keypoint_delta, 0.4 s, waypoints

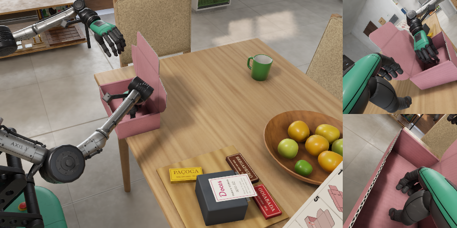R -123 819 932, 0 100 1, -33 -1 94, 42, tips 15 18 124, 21 74 126, 4 75 125, -13 75 122, -28 78 109. L -208 695 1160, 42 85 -31, -57 51 64, 51, tips 15 -14 124, 21 -80 126, 4 -80 125, -13 -80 122, -28 -83 110. Base. Camera 1591, 2 65 76, 100 -3 0

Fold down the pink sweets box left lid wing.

R499508499506499493503500502t500497500i499501500m501500501l500500500 L525518551527486464533455488t500500500i500500500m500500500r500500500l500500500 B500500500
